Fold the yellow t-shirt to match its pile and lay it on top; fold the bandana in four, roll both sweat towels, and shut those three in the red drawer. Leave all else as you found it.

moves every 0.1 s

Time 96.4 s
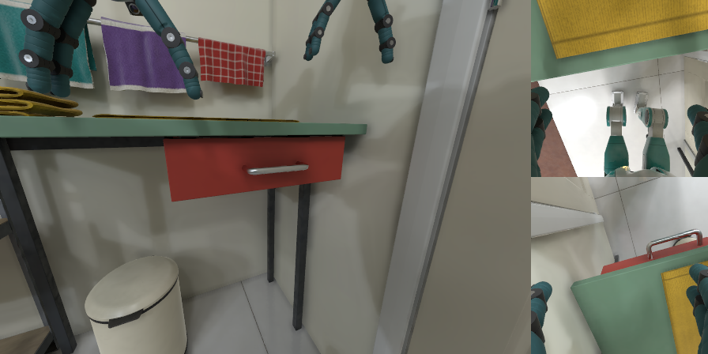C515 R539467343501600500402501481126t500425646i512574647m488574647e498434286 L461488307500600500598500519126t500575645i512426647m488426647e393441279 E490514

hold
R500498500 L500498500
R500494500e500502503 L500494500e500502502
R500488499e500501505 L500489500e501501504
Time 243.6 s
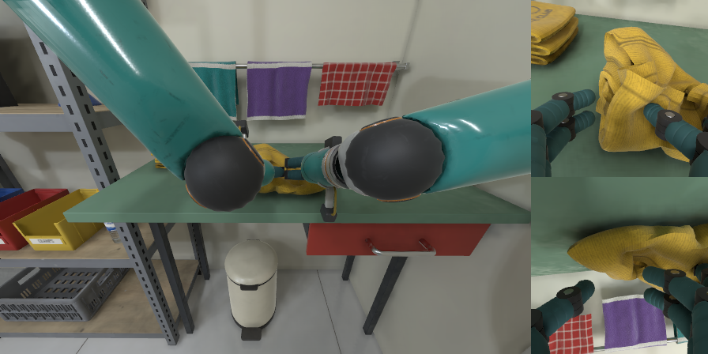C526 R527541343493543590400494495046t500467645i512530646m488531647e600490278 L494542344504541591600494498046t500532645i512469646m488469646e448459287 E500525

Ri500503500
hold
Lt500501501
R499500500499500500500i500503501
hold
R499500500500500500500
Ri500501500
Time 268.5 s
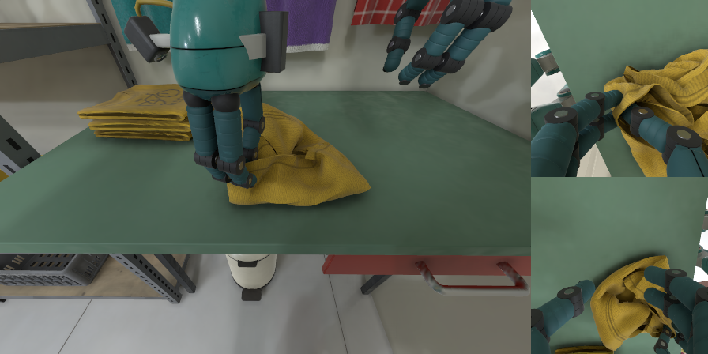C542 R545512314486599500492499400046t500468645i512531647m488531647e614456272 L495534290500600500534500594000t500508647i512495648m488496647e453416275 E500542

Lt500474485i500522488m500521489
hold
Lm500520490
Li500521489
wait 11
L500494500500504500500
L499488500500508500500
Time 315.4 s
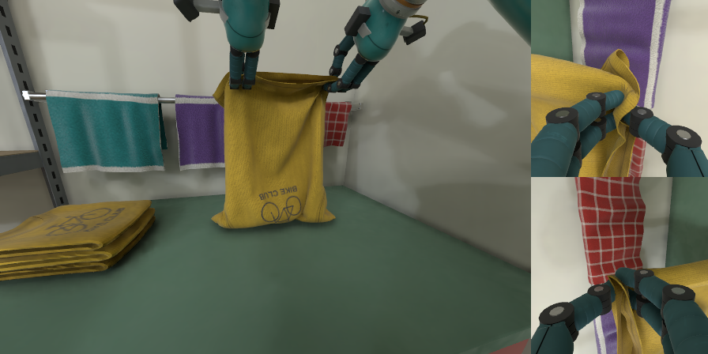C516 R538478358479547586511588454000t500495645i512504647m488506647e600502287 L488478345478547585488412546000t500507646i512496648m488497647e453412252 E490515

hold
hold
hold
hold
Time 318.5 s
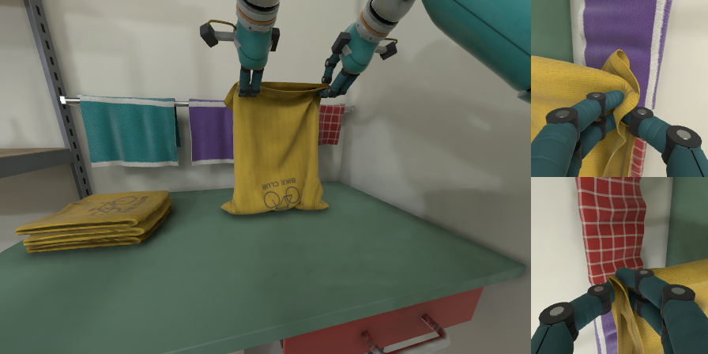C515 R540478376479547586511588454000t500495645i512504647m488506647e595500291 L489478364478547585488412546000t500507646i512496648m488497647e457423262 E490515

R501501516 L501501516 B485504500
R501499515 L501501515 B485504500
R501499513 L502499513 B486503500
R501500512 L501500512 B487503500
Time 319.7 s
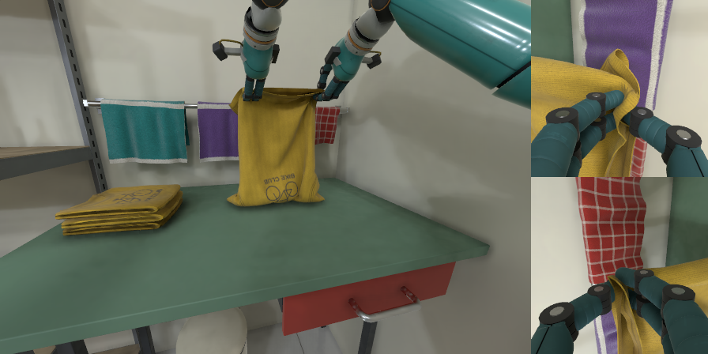C515 R541478390479547586511588454000t500495645i512504647m488506647e591495294 L490478377478547586488412546000t500507646i512496648m488497647e461434268 E490515

L501500501
hold
hold
hold
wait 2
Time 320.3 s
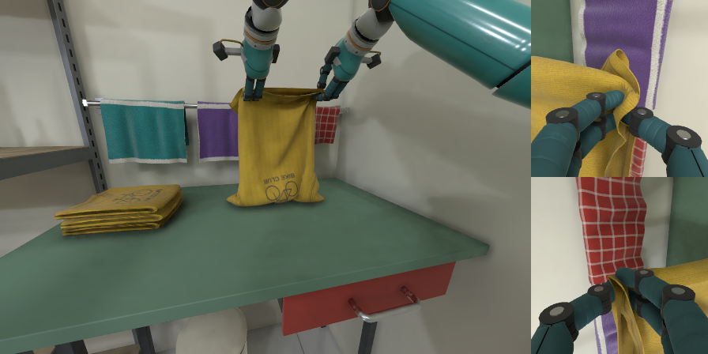C516 R541478390479547586511588454000t500495645i512504647m488506647e591495294 L490478377478547586488412545000t500507646i512496648m488497647e461434268 E490515

hold
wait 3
Re497503500
R500499500e489509501
Re483514502
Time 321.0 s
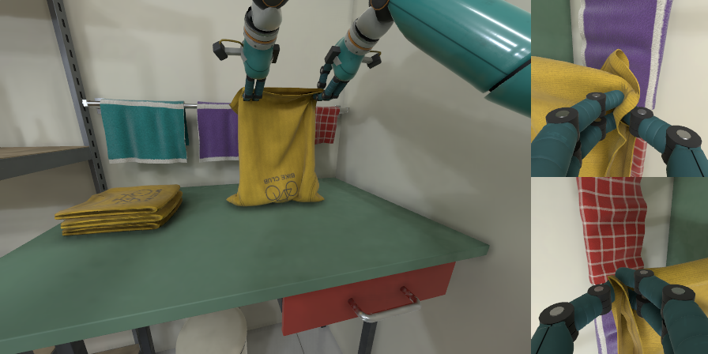C516 R541478390478547586511588454000t500495645i512504647m488506647e589497294 L490478377478547586488412545000t500507646i512496648m488497647e461434268 E490515

Re480515501
Re479513501
hold
hold
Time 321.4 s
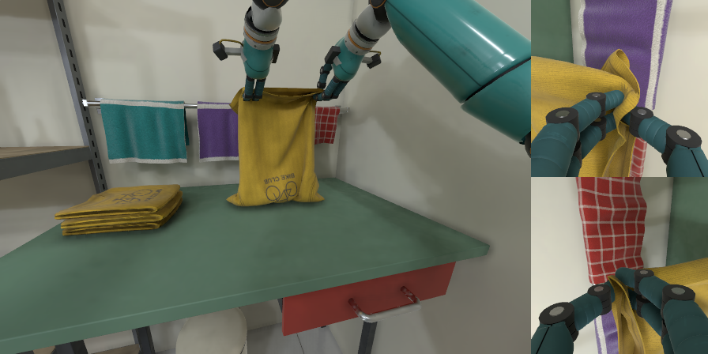C516 R540478390478547585511588454000t500495645i512504647m488506647e581502294 L490478377478547586488412545000t500507646i512496648m488497647e461434268 E490515

hold
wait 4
R501500500
hold
hold
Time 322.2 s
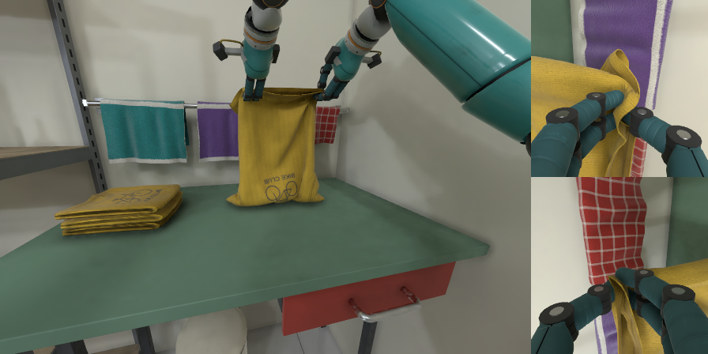C516 R541478390479547586511588454000t500495645i512504647m488506647e581502294 L490478377478547586488412545000t500507646i512496648m488497647e461434268 E490515

hold
R501505495 L501505495
R503511490e516507493 L502511489
R504514488e523506492 L502513487
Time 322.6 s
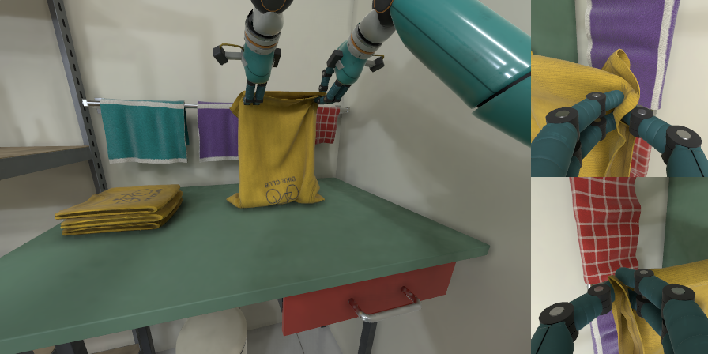C516 R542481387479547586511588454000t500495645i512504647m488506647e584504293 L491481374478547586488412545000t500507646i512496648m488497647e461433267 E490515

R504513488e522505491 L503512488
R503514488e516508491 L503514488
R503512488 L502513488
R503514488500500500500 L502513488
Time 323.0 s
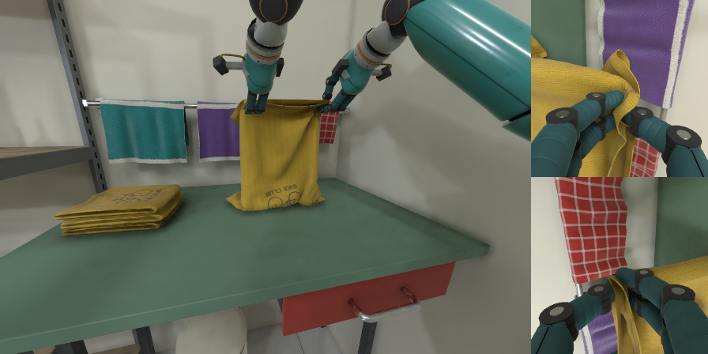C516 R543487382479547586511588454000t500495645i512504647m488506647e592507289 L492487369478547586488412546000t500507646i512496648m488497647e460431266 E490515

R503513488 L503513488
R503513488 L503513488
R503513489 L503513488
R503513489 L503513488
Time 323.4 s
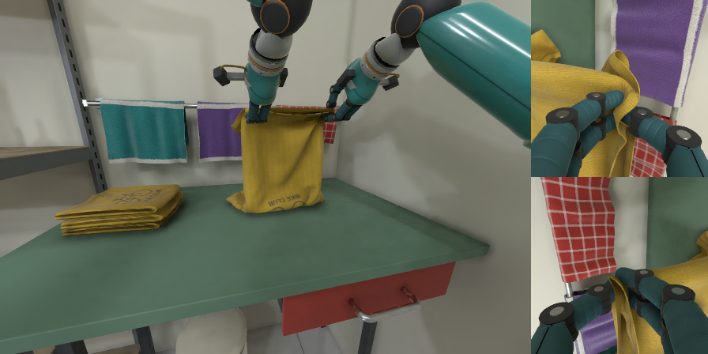C516 R544493376479547586511588455000t500495645i512504647m488506647e595512285 L493493364478547586488412546000t500507646i512496648m488497647e461431266 E490515

R503513488 L503513488
R503514488 L503513488
R503514488 L503513488
R503513488 L502514488
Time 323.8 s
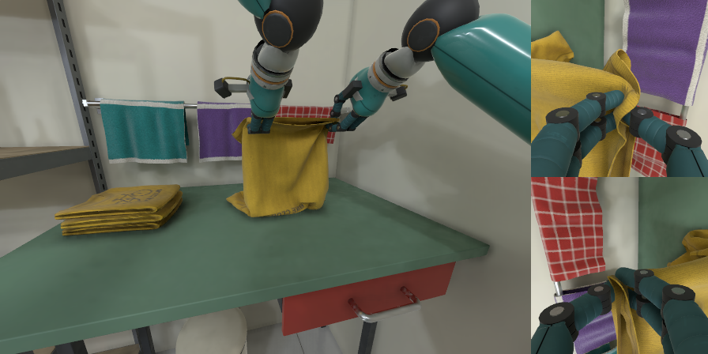C516 R546499371479547586511588455000t500495645i512504647m488506647e599517281 L494499358478547586488412546000t500507646i512496648m488497647e462431266 E490515

R503513489e504513489 L502514488500501500500
R502513489 L503513488
R502514488 L503513488e507500499
R503513488 L503513488
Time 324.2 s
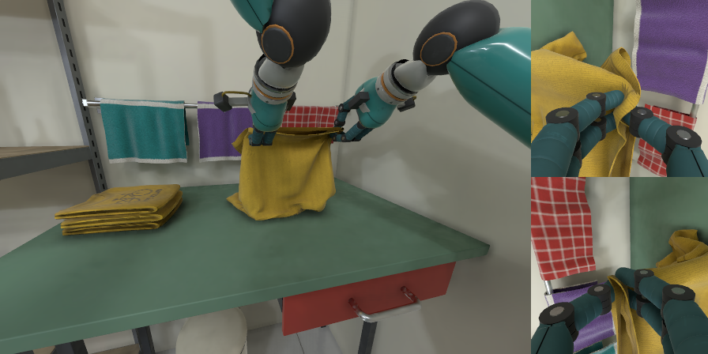C516 R547504366479547586511588455000t500495645i512504647m488506647e601522276 L496504353479547586489412546000t500507646i512496648m488497647e463431266 E490515

R503513488 L504513488
R502512488 L503512488
R503513488 L502513487
R503513488 L503514487
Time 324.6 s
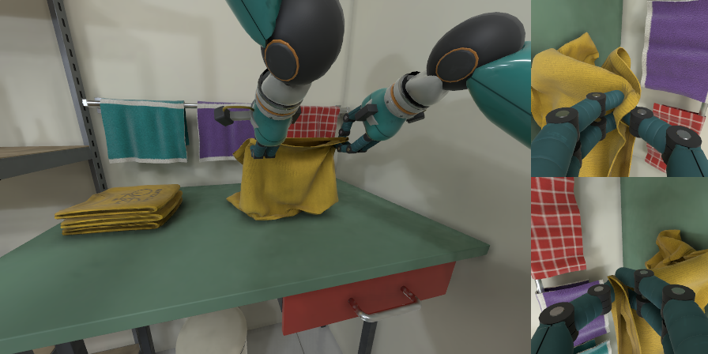C516 R548510361479547586511588455000t500495645i512504647m488506647e604526271 L497510348479547586489412546000t500507646i512496648m488497647e465432266 E490515

R503513488 L503513488
R503514488 L503513488
R503513487e503511485 L503513487
R503512487 L503513487
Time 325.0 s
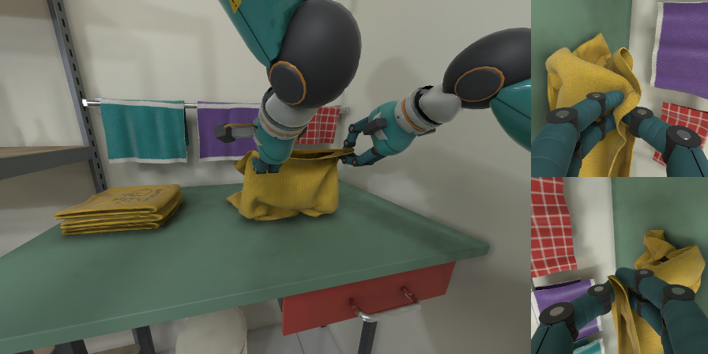C516 R550516355479547586511588455000t500495645i512504647m488506647e607530264 L498516342479547586489412546000t500507646i512496648m488497647e467434267 E490515

R503512488 L503512487
R503513488 L503513487
R503512489 L503512489e508504500
R502507493 L502507493
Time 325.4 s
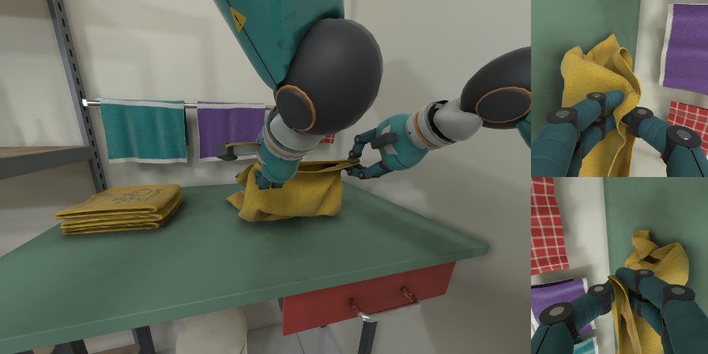C516 R551521350479547586511588455000t500495645i512504647m488506647e609534258 L500521337479547586489412546000t500507646i512496648m488497647e469436267 E490515

hold
R499500500
hold
hold
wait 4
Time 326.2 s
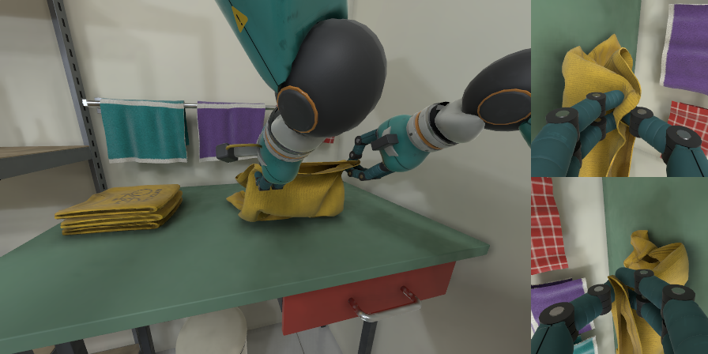C516 R551521350479547586511588455000t500495645i512504647m488506647e609534258 L500521337479547586489412546000t500507646i512496648m488497647e470436267 E490515

R500500501 L500500502 B499500500
R500500503 L500500503 B497500500
R500500505 L499500504 B495501500
R500500506 L499500505 B494501500
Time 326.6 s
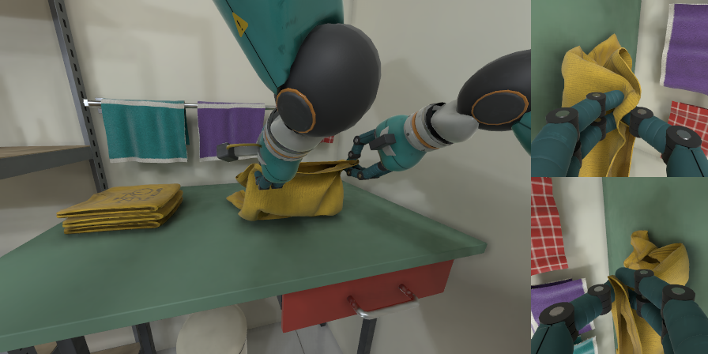C516 R551521352479547586511588455000t500495645i512504647m488506647e609534259 L499521338479547586489412546000t500507646i512496648m488497647e469436268 E490515

R499500507 L499500507 B493501500
R499500508 L499500509 B491501500
R499500510 L499500510 B490501500
R499499510 L499500510 B489501500
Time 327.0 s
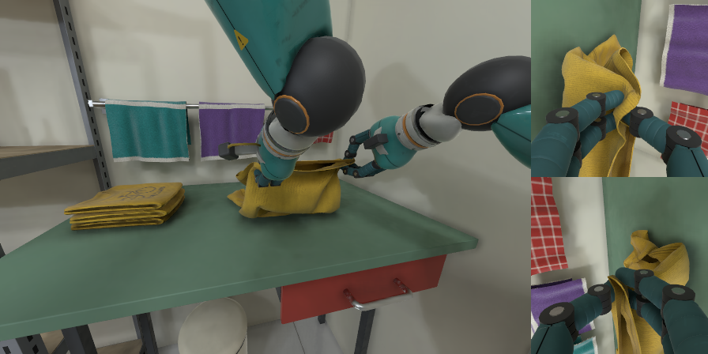C516 R550521356479547586511588455000t500495645i512504647m488506647e608533261 L499521342479547586489412546000t500507646i512496648m488497647e469438269 E490515

R499499512e494499506 L499500512 B488501500
R499500513 L499500513 B486501500
R499500514 L499500514 B485501500
R499500514 L499500514 B485502500
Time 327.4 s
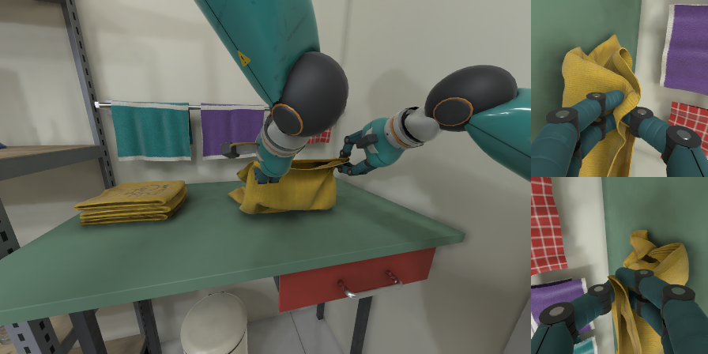C516 R550521361479547586511588455000t500495645i512504647m488506647e606532265 L498521348479547586489412546000t500507646i512496648m488497648e468440270 E490515

R499499515 L499500515 B485502500
R498500516 L498500516e502506502 B484502500
R498500516 L499500516 B484501500
R499500515 L499499515 B484501500
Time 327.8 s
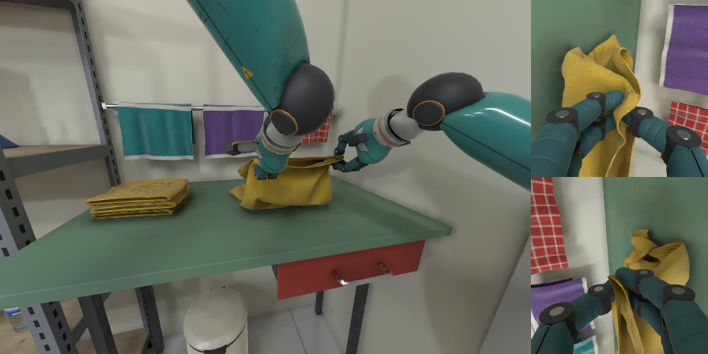C515 R549521368479547586511588455000t500495645i512504647m488506647e603530269 L498521355479547586489412546000t500507646i512496648m488497648e468443271 E490515

R499500516e493498508 L499501515 B484502500
R498500517e492498509 L498500516 B484502500
R498499516e493496509 L498500515 B484502500
R499500515 L499500515 B484502500
